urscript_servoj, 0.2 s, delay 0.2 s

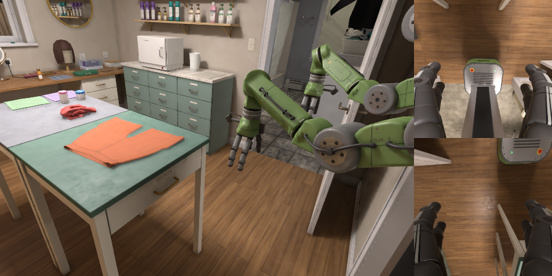R joints 35 -39 86 67 118 150 -7, 350 -395 310, 0 0 -100, 0 100 0, 126, tips 18 -74 147, 18 74 147, -18 74 147, -18 -74 147. L joints -26 -9 54 63 127 139 -117, 454 12 244, 1 0 -100, 0 -100 0, 126, tips 18 74 147, 18 -74 147, -18 -74 147, -18 74 147. Torso joints 813. Base. Camera 194 665 653, 49 -75 -45, -82 -57 5
servoj([0.6188, -0.6814, 1.4983, 1.1660, 2.0613, 2.6205, -0.1283]) # right
rq_move(0) # right
set_thumb([0.018, -0.074, 0.147]) # right
set_index([0.018, 0.074, 0.147]) # right
set_middle([-0.018, 0.074, 0.147]) # right
set_ring([-0.018, -0.074, 0.147]) # right
servoj([-0.4499, -0.1575, 0.9413, 1.1076, 2.2174, 2.4204, -2.0454]) # left
rq_move(0) # left
set_thumb([0.018, 0.074, 0.147]) # left
set_index([0.018, -0.074, 0.147]) # left
set_middle([-0.018, -0.074, 0.147]) # left
set_ring([-0.018, 0.074, 0.147]) # left
set_torso([0.813])
set_base([0.000, 0.000, 0.0000])

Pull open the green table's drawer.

servoj([0.6263, -0.6809, 1.4986, 1.1641, 2.0634, 2.6191, -0.1343]) # right
servoj([-0.4555, -0.1589, 0.9437, 1.1085, 2.2137, 2.4239, -2.0423]) # left
set_base([0.000, 0.000, -0.0012])
